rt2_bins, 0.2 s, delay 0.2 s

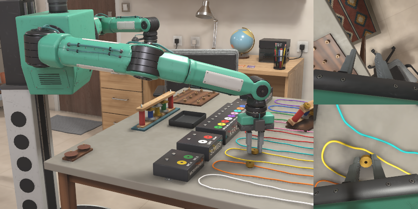R 771 -262 18, 0 0 -100, 96 26 0, 25. L 315 453 151, 0 0 -100, -58 81 0, 42. Base. Camera 653 -1669 569, -14 95 -27, 99 14 -2

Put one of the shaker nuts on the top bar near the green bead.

0 123 136 155 128 128 128 226 128 128 128 128 128 128 159 128 128 128
